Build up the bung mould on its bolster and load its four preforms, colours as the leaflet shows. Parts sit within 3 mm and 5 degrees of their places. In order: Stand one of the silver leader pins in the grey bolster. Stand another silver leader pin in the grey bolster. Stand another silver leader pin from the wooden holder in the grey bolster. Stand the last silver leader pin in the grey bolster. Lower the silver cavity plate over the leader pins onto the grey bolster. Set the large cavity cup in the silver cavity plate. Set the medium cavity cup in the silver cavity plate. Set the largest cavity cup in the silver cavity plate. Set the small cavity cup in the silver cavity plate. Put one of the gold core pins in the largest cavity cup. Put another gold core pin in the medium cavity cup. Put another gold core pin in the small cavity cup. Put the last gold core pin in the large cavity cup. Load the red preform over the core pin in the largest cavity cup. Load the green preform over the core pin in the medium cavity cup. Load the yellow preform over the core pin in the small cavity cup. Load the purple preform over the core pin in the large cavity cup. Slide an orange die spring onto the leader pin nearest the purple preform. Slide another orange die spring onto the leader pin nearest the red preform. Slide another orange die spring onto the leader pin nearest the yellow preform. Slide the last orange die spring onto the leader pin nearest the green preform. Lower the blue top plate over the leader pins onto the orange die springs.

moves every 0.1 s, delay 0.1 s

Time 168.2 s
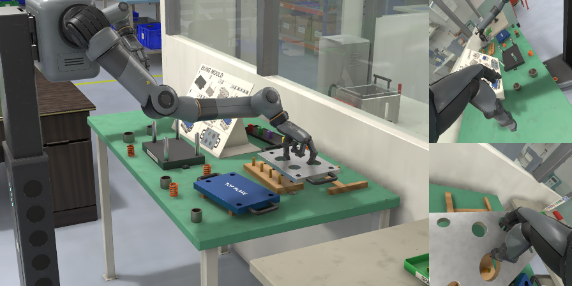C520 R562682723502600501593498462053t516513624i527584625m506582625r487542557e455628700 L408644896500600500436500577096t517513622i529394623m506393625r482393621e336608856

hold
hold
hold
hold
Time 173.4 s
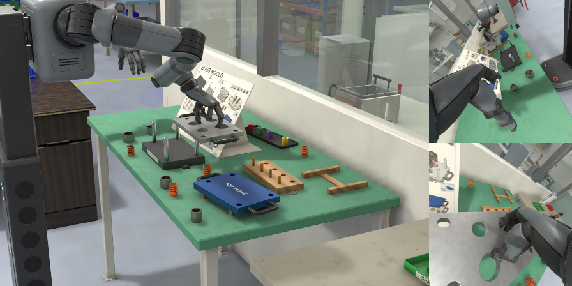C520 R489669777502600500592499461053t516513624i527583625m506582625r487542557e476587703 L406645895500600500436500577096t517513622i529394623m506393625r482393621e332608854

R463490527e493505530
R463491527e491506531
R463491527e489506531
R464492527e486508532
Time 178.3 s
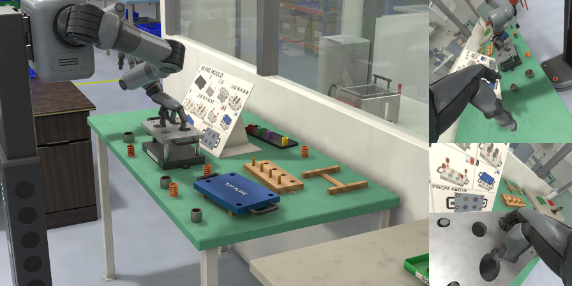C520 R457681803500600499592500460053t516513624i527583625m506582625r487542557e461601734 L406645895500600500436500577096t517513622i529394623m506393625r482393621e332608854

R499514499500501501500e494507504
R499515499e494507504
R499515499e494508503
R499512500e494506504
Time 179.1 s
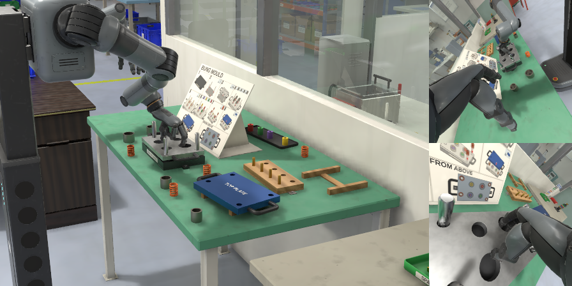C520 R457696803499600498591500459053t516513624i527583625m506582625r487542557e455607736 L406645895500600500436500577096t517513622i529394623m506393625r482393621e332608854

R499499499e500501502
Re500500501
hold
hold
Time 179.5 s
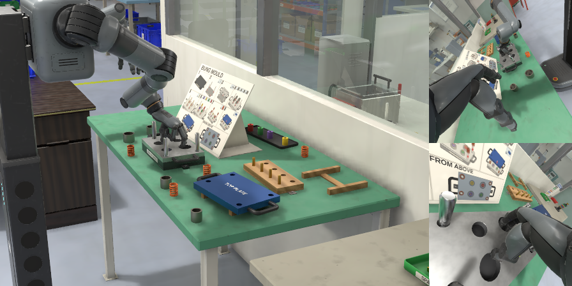C520 R457697803499600498591500459053t516513624i527583625m506582625r487542557e454608736 L406645895500600500436500577096t517513622i529394623m506393625r482393621e332608854

hold
hold
R499500499
R499501499
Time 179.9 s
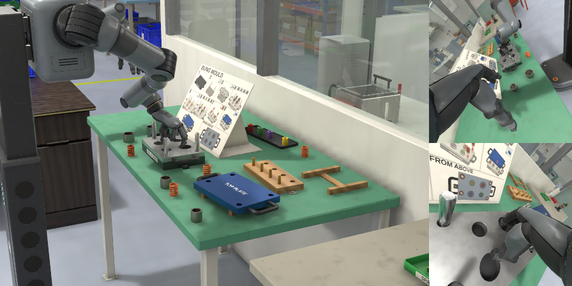C520 R457697803499600498591500459053t516513624i527583625m506582625r487542557e454608736 L406645895500600500436500577096t517513622i529394623m506393625r482393621e332608854

hold
hold
hold
R499504499t502525495i499487499m500487497r500501500
R499503499t501509499i500495500m500496499
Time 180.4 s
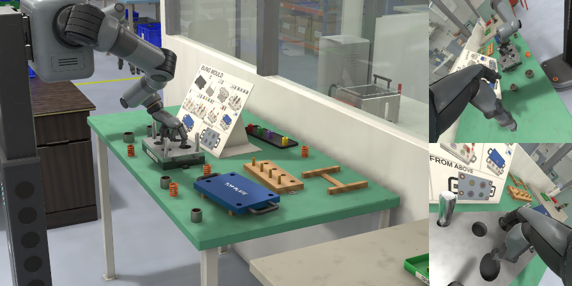C520 R457697803499600498591500459053t516513624i527583625m506582625r487542557e454608736 L406645895500600500436500577096t517513622i529394623m506393625r482393621e332608854

Rt500499500i500501500m500501500r500499500
Rt500499500i500501500m500501500r500499500
Rt500498500i500502500m500502500
Rt500498500i500502500m500502500
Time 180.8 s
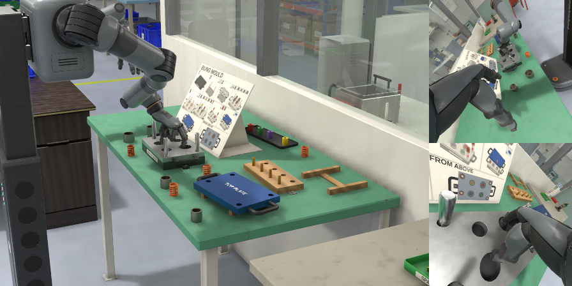C520 R457697803499600498591500459057t516511623i527585625m506584625r487542557e454608736 L406645895500600500436500577096t517513622i529394623m506393625r482393621e332608854

Rt500494500i500505500m500505500r500500502
Rt500487500i501511500m500511500r500499505
Rt500491500i501512500m500512500r500498506
R501500500500500500500t500496500i501507500m500510500r500499506
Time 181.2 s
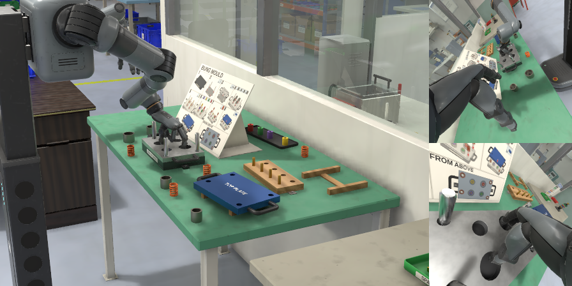C520 R457698803499600498591500459069t516505624i528592625m506589625r487541559e454608736 L406645895500600500436500577096t517513622i529394623m506393625r482393621e332608854

Ri500499500m500506500r500500505
Rt501501500i499495500 Lr501508501
Ri499494500m500501500 Lr503537497
Rm500499500 Lr505562472
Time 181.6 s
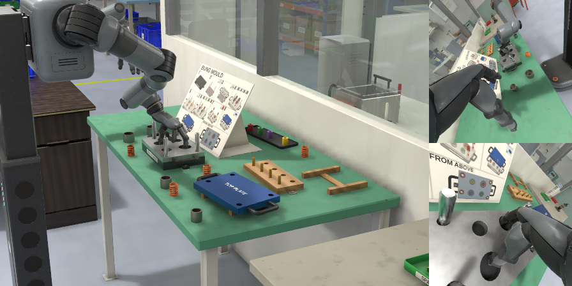C520 R457698803499600498591500459080t516501624i528596625m506599625r487540566e454608736 L406645895500600500436500577096t517513622i529394623m506393625r482395621e332608854

Lr504554453
Rm500497500 Lr501527452
Rm500497500
Rm500496500 Lr500500490
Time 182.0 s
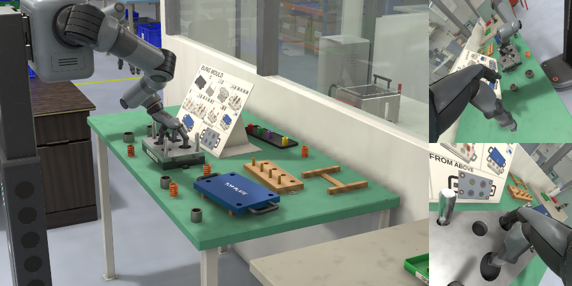C520 R457698803499600498591500459078t517501624i528592625m506598624r487540566e454608736 L406645895500600500436500577096t517513622i529394623m506393625r487460578e332608854

Lr500500497
R500496500 L502503498500499500500t500495501i499505501m500506500
R500490500m500498500 L505509494500498500500t500489502i499511501m500511500
R501478499e511488498 L510519488500496500500t500486502i499511501m500512500
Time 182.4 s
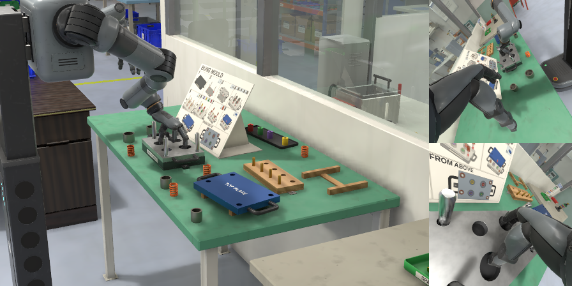C520 R457697803499600498591500459076t517501624i528592625m506595624r487540566e454608736 L406646895500600500436500577096t517512622i529396624m506394625r487460567e332609854

R502466497m500498500e517482494 L516529482500494500500t500488501i499512500m500512500
R503460491500499500500e521480488 L521535477500493500500t500493500i500505500m500510500
R506463483500497500500 L522537475500492500500i500504500m500505500
R508472479500493500500 L522538475500492500500t500497498i500503500m500503500
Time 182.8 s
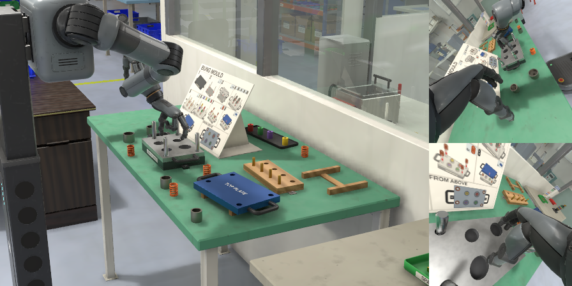C520 R458684802499600499592500460075t517501624i528592625m506593624r487540566e461602733 L413657888500600500430500571070t517496625i527410625m506410625r487460567e332614850

R508482480499487500500 L521538476501492500500t500501500i500504500m500504500r500500499
R508489480499483500500 L521537476501492500500t500488501i499510500m500509499r500500498
R508493476500481500500 L521538476500492499500t500498500i500501500m500501500r500499500
R510494472500481500500e518478466 L521537477500493499500t500488499i500504500m500504499r500500499
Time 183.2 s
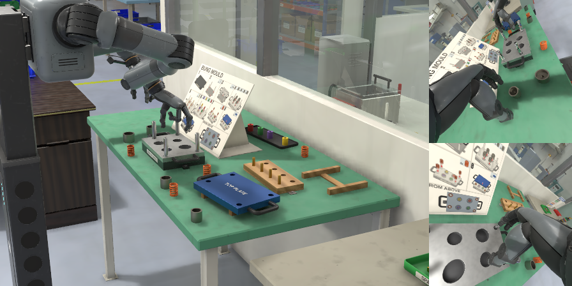C520 R461675793500600498597500476075t517501624i528592625m506592624r487540566e470594722 L422674878499600500422500562062t517494624i527415625m506416624r487460566e333622845

R512494469500482501500e516476464 L519536479501493500500t500503499i500496500m500496500r500500501
R512494467500482501500e513476461 L513530484501494500500
R512495467500482500500e510477458 L506519492m500496501
R512494467500482500500e506477458 L501509498
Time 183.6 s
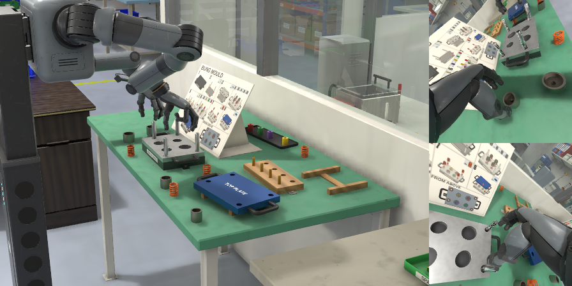C520 R466672780500600499600500504075t517501624i528592625m506592624r487540566e477585707 L430689869499600500416500554059t517490624i527415625m506415624r487460566e337629839

R511494468500482500500e503476456 L500503501500499500500
R511494468500481500500e499476455 L500500500
R512495467500481501500e495477454
R513494467500482501500e490477454
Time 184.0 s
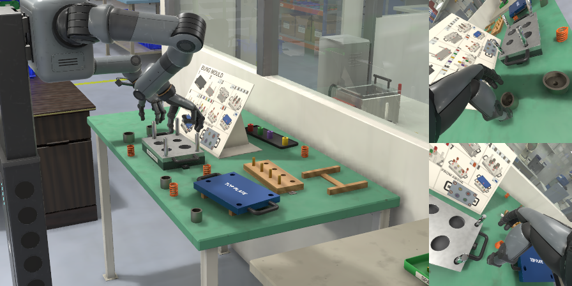C520 R471670766501600499595500532075t517501624i528592625m506592624r487540566e478575688 L430691869500600500415500552062t517492623i527414625m506413625r487460567e338629838

R512494467501482501500e485481450
R511494468501482500500e480487449
R512495467500482500500e476488451
R512495467500482501500
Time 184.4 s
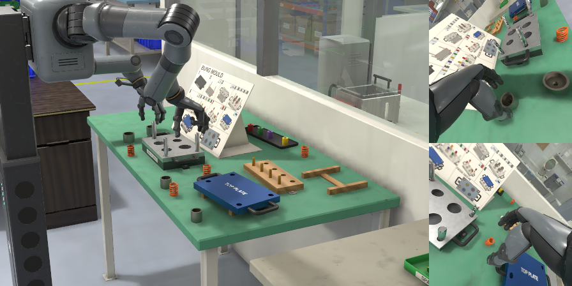C520 R476667752501600500582500557075t517501624i528592625m506592624r487540566e472567667 L430691869500600500415500552062t517492623i527414625m506413625r487460567e338629838

R512494468500482501500
R512494468501482500500e471488465
R512494468501481501500e471490470
R512494467500481501500e474489477
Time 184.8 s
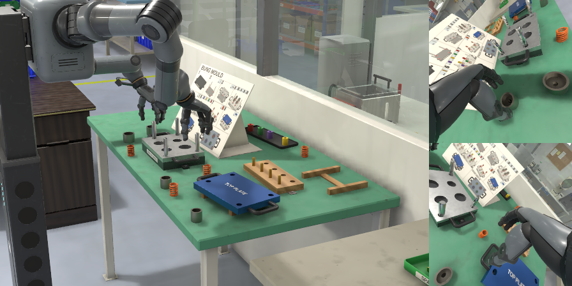C520 R481665738501600500564500577075t517501624i528592625m506592624r487540566e460561650 L430691869500600500415500552062t517492623i527414625m506413625r487460567e337629838

R512494468500482501500
R511495470500483501500
R510495474500485500500
R510495478501486500500e494491498
